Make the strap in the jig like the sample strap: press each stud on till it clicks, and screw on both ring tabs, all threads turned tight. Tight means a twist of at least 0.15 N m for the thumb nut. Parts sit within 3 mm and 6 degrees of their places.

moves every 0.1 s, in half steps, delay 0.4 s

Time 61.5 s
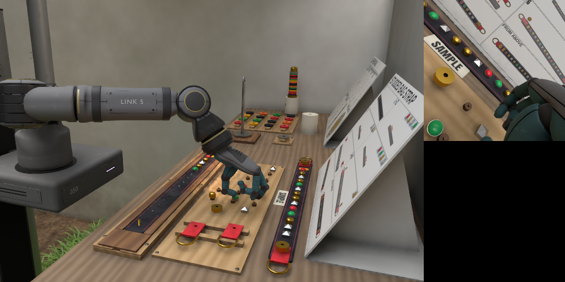C517 R513579426499600501594501466016t514519591i514559591m505536562e410531427

hold
R500502500t500502500i500498500
R502514499t501505500i501495500
R502526499
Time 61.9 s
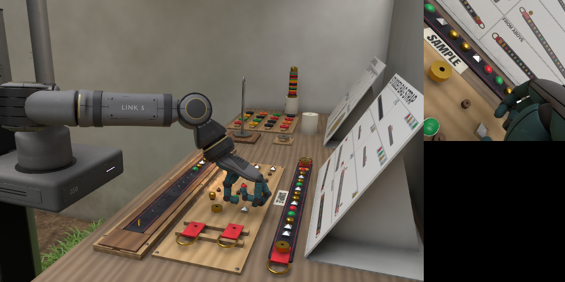C517 R514582425500600500594500466016t514519591i514559591m505536562e410532426

R503526501i501495500
R502518499i500495501
Rt500502500
Rt500502500i500495500
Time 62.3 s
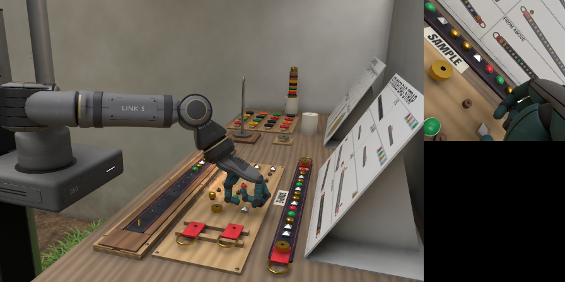C517 R514583426500600500594500466012t514522591i515556591m505536562e410532426

Rt500503500i501495500
Rt500503500i501495500
R498494501t500500499i500499499
R497484503t500502498i500498498m500500499e496496499
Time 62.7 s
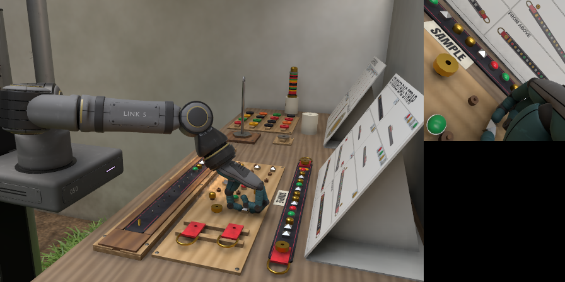C517 R514586425500600500594500466006t515525591i515551592m505536562e411533426

R486470520t501505497i501495497m500500497e484488497
R470462540500498500500e473478495
R450470567t501506498i501494498m500500497e461474493
R434484589m500500497e457474492
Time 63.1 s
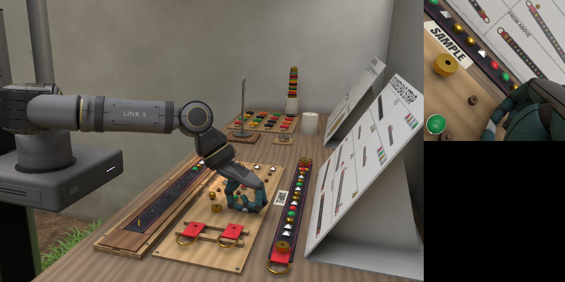C517 R514585426500600500594500465004t514526591i515549592m505536562e411533426

R426494601e455476493
R421498605501498502500i501494497m500500497e458474496
R421500607e465478498
R421502607501498502500e475480501
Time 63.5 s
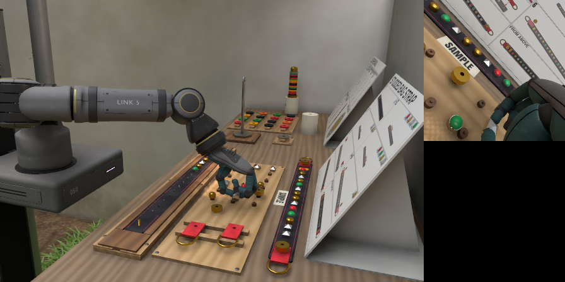C517 R509580433500600500594500466003t515527590i516548592m505536559e407530426

R427500598m500500498
R435500587
R453502564
R469504543m500501499
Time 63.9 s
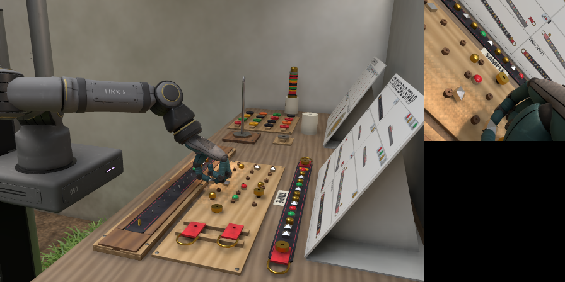C517 R496580451500600500594500467003t515526590i516548592m505536556e400526425

R484504521501498502500
hold
hold
R500500500
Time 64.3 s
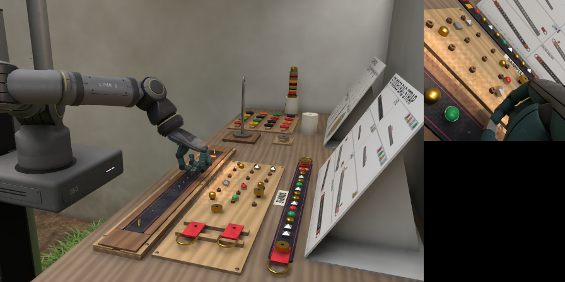C517 R486580465500600500594500467003t515526590i516548592m505536554e397523426

hold
R501500502
R502504506
R505506509500502500500
R505508507
R503508503
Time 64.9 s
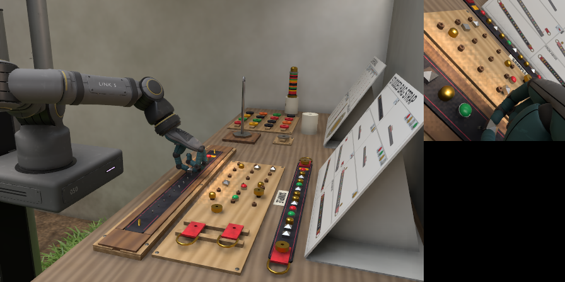C517 R485580467500600500595500468004t515526590i516548592m505537553e397522426

R501510502
R500510500
R500508500
hold
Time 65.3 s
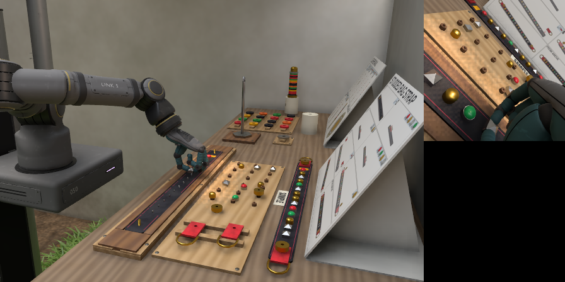C517 R485581468500600500595500467004t515526590i516548592m505537553e399522426

hold
Rt500505498i501495497
Rt500502499i500498499
Rt500499500i500501500
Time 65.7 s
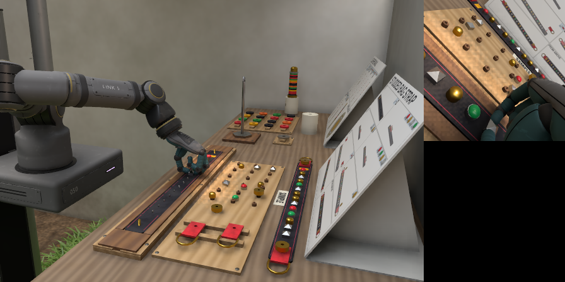C517 R485583469500600500594500467004t515526590i516548592m505537553e399523426

Rt500498500
Rt500498500i500502500
Rt500497500i500503500
Rt499495500i499508500m500500501
Rt499494501i499509500m500499505
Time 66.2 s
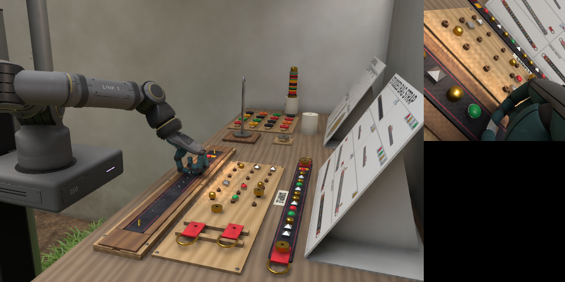C517 R485583469500600500594500467004t515526590i515548592m505537553e399523426

Rt500497500i499507500m500500505
Rt500499500i499504500m500500505
Ri499503500m500500505
R502494499
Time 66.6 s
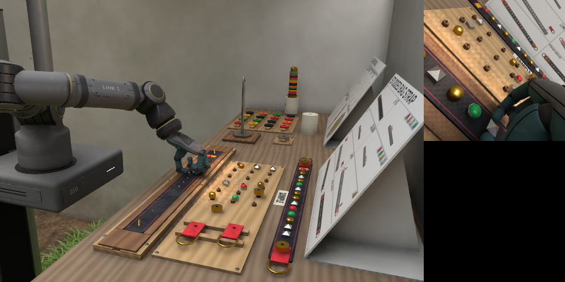C517 R485583469500600500594500467010t515522590i515552592m505537553e399523426

R500490500
R500482500i500499500
R496478499
R480482505e484500497
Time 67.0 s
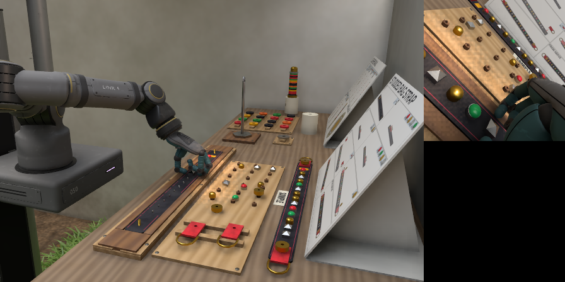C517 R485583469500600500594500467017t514519591i514559591m505537560e399523426

R465490510
R468498511
R481500507
hold
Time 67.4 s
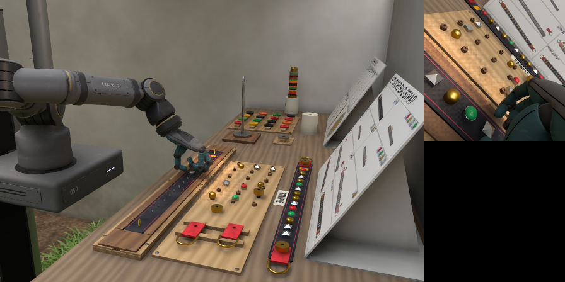C517 R485581469500600500594500467017t514519590i514560591m505537562e399522426

hold
hold
R500502500
R500504500
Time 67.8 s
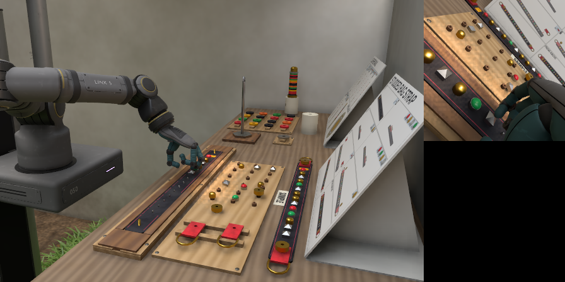C517 R480580470500600500594500467016t514519590i514559591m505537562e396522426

R502508499
R502512499
R502518499
R502522499
R502520499
Ri499502504
